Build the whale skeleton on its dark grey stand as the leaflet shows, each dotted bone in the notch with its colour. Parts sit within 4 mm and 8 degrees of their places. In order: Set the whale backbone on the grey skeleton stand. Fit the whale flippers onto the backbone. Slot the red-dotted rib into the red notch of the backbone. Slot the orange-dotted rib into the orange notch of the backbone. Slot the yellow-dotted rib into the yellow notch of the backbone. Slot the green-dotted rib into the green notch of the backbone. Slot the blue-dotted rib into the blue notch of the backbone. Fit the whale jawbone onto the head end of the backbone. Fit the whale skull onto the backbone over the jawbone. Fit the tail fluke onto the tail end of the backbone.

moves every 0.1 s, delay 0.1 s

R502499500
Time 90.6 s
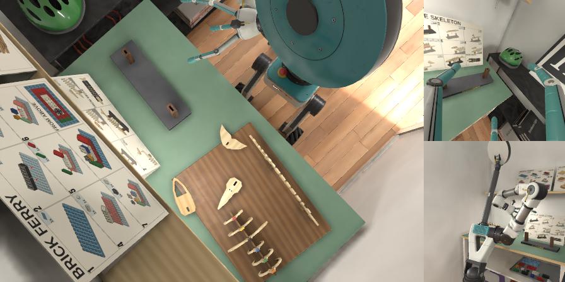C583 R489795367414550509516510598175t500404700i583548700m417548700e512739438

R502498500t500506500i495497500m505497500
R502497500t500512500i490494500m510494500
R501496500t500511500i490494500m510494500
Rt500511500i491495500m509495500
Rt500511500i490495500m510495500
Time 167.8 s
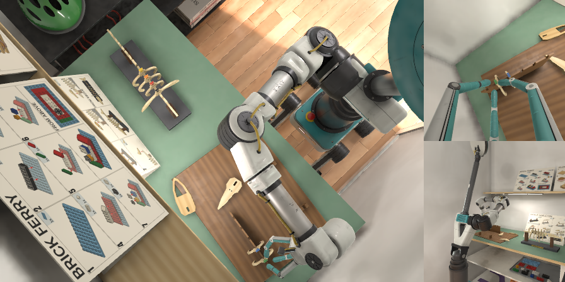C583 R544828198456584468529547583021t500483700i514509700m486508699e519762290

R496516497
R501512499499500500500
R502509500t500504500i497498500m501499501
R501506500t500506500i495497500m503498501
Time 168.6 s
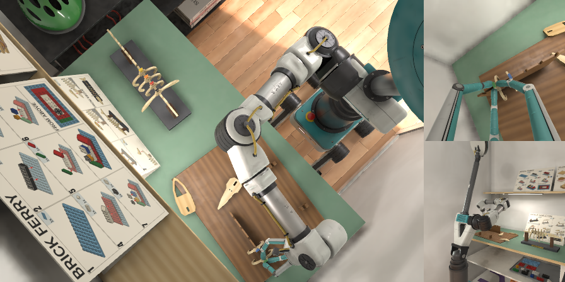C583 R542835197456584467529548583008t500491700i510506700m490505700e518766289

Rt500503498i494496497m504499498
Rt500507497i488493495m507497497
Rm506498497
Ri490494496
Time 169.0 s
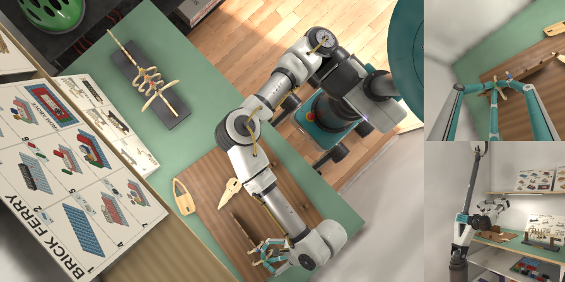C583 R542835197456584467529548583004t500493699i509506700m494502699e518766289

Rm505500498
Ri490493496
R502498500
R502490500
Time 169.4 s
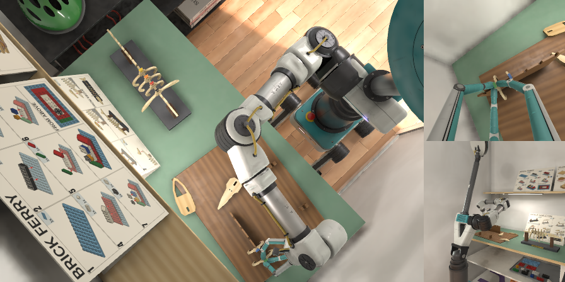C583 R542835197456584467529548583003t500494699i509506700m494503698e518766289

R501480500
R501466501
R499457503
R495450510i491492496m505501499
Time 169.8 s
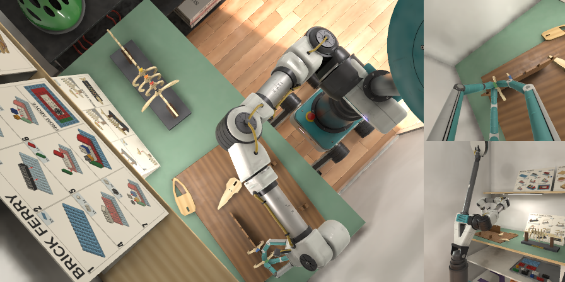C583 R542828197456584467529548583003t500494699i509506700m494503698e518763290

R489447518
R479450533
R471456545
R463465556
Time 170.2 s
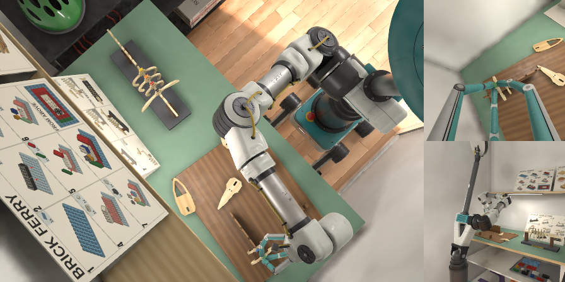C583 R537811204456584467529548583003t500494699i509506700m494503699e516756297

R460472562501499500500t501504499i490491495
R458478565e464497566
R458483566
R457486566m504502499
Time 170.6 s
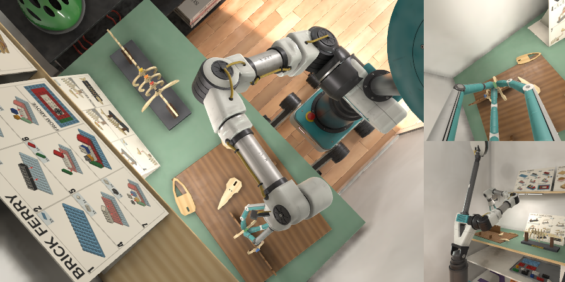C583 R523801226457584466528548583004t500494699i510506700m494503699e504753318

R458488567501500500500
R457490567
R457491567
R457492567501500500500e486522578
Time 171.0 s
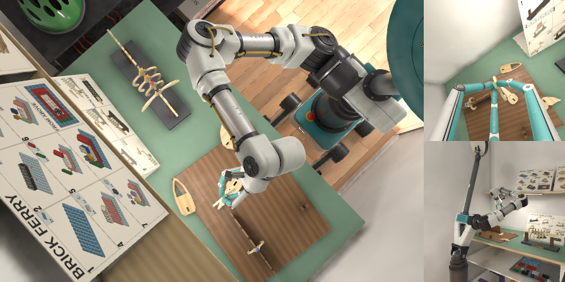C583 R507798249457584466528548583004t500494699i510506700m494503699e494756343

R457493567
R457494567501499500500
R457495567
R457495566
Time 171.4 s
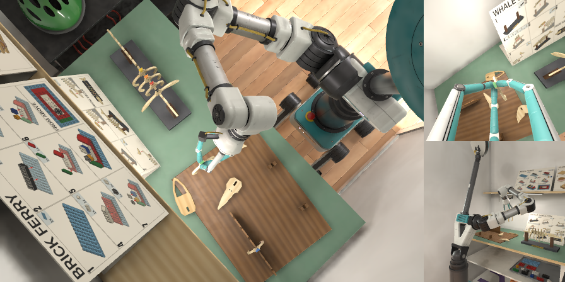C583 R492796273457584466527548584004t500494699i510506700m494503699e490764370

R457495567
R457496567e515535566
R457497567e519534562
R457497567
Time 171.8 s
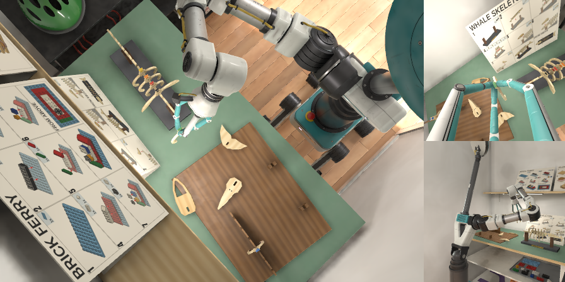C583 R476795296458584466527547584004t500494699i510506700m494503699e493776394

R457498567501499501500
R456499567
R456500567
R457501567
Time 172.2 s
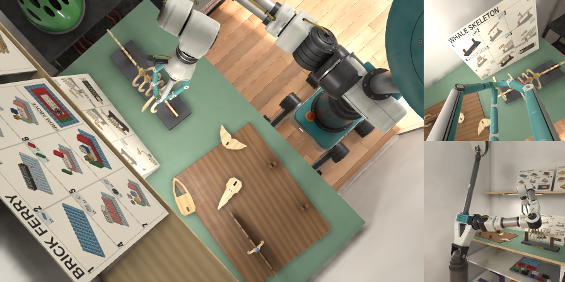C583 R461794320458584466525547584004t500494699i510506700m494503699e501787411

R458504566
R460508563
R464512556
R474518541500500500500
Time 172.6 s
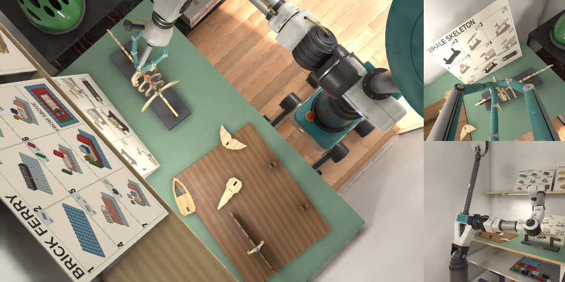C583 R446797343458584466525547584004t500494699i510506700m494503699e508796422

R485524525e515517515
R494532512
R499537504
R501535500
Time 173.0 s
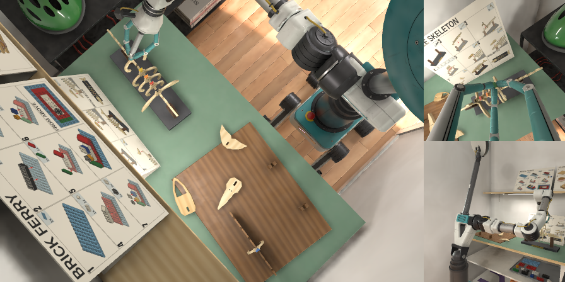C583 R440806352458584466525547584004t500494699i510506700m494503699e514801428

R502529500
R502518499
hold
Re500507500
